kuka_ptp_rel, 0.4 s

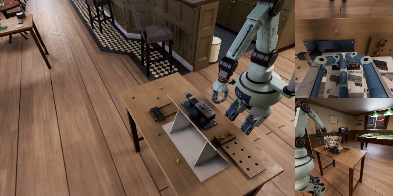R joints -13 9 124 -5 33 -44, 388 87 163, 12 1 -99, 48 87 7, 5, tips 0 -11 145, 11 6 145, -7 4 144. Torso joints 277. Base. Camera 1058 739 1003, -24 -70 -67, -92 39 -8

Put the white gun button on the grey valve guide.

PTP_REL {A1 8.06, A2 4.76, A3 -6.21, A4 7.26, A5 -0.95, A6 -27.38}
GRIP(0.0)
SET_thumb({thumb_x 0.0, thumb_y -0.9, thumb_z 0.9})
SET_middle({middle_x -1.4, middle_y 1.7, middle_z 1.9})
